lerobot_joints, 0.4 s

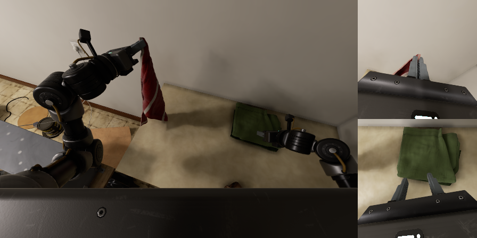R joints -10 41 6 114 -55 -49 75, 445 -429 969, 57 0 -82, 0 -100 0, 50. L joints 31 10 2 133 -68 -46 95, 574 122 1351, 84 -55 -3, -48 -77 42, 3. Torso joints 945. Base. Head 0 58. Camera 119 -1 1626, 53 0 -85, 0 -100 0
{"right_j1.pos": -9.7, "right_j2.pos": 41.4, "right_j3.pos": 5.5, "right_j4.pos": 114.3, "right_j5.pos": -54.8, "right_j6.pos": -49.1, "right_j7.pos": 74.7, "right_grip.pos": 45, "left_j1.pos": 30.9, "left_j2.pos": 10.1, "left_j3.pos": 2.1, "left_j4.pos": 132.8, "left_j5.pos": -68.4, "left_j6.pos": -46.1, "left_j7.pos": 94.6, "left_grip.pos": 2, "t1.pos": 945.2, "forward.pos": 0.0, "left.pos": 0.0, "turn_left.pos": 0.0, "pan.pos": 0.0, "tilt.pos": 58.1}

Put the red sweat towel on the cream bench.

{"right_j1.pos": -9.8, "right_j2.pos": 41.4, "right_j3.pos": 5.5, "right_j4.pos": 114.3, "right_j5.pos": -54.8, "right_j6.pos": -49.0, "right_j7.pos": 74.6, "right_grip.pos": 45, "left_j1.pos": 24.9, "left_j2.pos": 9.7, "left_j3.pos": 1.5, "left_j4.pos": 130.7, "left_j5.pos": -67.3, "left_j6.pos": -45.0, "left_j7.pos": 87.6, "left_grip.pos": 0, "t1.pos": 945.2, "forward.pos": 0.0, "left.pos": 0.0, "turn_left.pos": 0.0, "pan.pos": 0.0, "tilt.pos": 58.1}
